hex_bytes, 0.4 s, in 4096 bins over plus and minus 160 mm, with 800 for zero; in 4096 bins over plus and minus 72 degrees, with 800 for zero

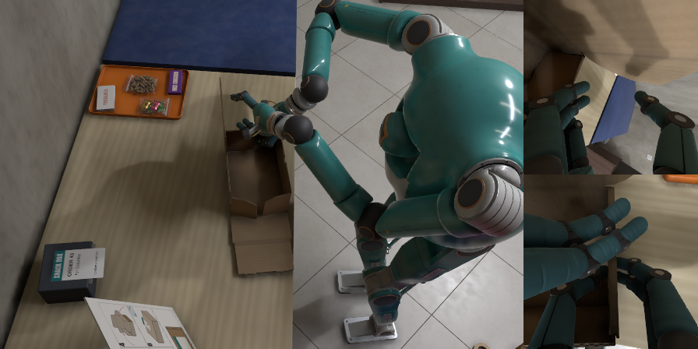R 37 1124 936, -59 80 -7, -13 -1 99, 3, tips 0 -10 142, 12 11 145, -12 11 145. L -16 1035 957, -61 46 65, -31 -89 34, 64, tips 0 43 146, 12 -37 147, -12 -38 147. Base. Camera 1171, 3 81 59, 100 -4 0

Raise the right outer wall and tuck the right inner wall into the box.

800800800800800800FFF80074386B80089685480089684E8008008008008008005608008008008007DD7FB8007E07F6800800800
